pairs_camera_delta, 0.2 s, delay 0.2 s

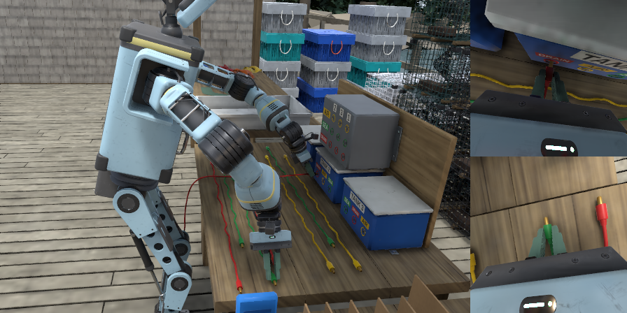R 106 333 1094, 6 99 -14, -99 4 -17, 14. L 320 67 1653, 45 79 41, 15 38 -91, 14. Base. Camera 738, 3 -92 -38

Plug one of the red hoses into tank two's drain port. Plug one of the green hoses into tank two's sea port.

R: position x=-3 y=+3 z=+0 rotation rx=+0.1 ry=-0.1 rz=+0.6 grip=-14 | L: position x=+13 y=-1 z=+2 rotation rx=+0.1 ry=+0.2 rz=+0.0 grip=-14 | base forward=+0 left=+0 turn_left=+0.0
